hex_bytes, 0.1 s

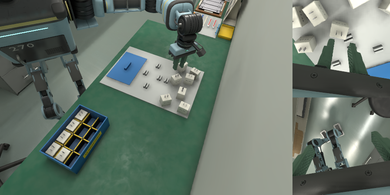R -676 425 374, 0 100 0, -98 0 -18, 110. L 179 555 589, 0 100 -1, -89 0 -46, 27. Base. Camera 682, 4 81 59, 100 -5 0

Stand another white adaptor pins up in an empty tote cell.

80080080080080080000080B7FE7F8800800800C09800800800
